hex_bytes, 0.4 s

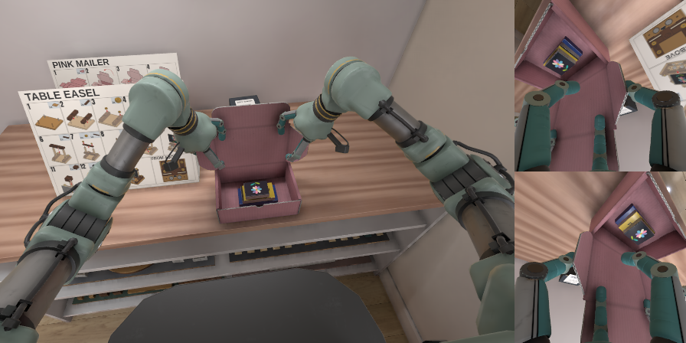R 96 436 485, -31 89 33, -92 -20 -34, 69, tips 0 -44 147, 38 22 146, -35 22 147. L -116 437 455, 20 89 40, -98 19 7, 69, tips 0 44 147, 37 -21 146, -35 -22 147. Base. Head -8 49. Camera 1406, 0 75 66, 100 0 0

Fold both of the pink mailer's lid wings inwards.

84899781580B7FCA4C80A80080C7F98008008007E67F980284566C81D7FE7EF58A7FC8008008008008008007EF7FE7FB800800800800800
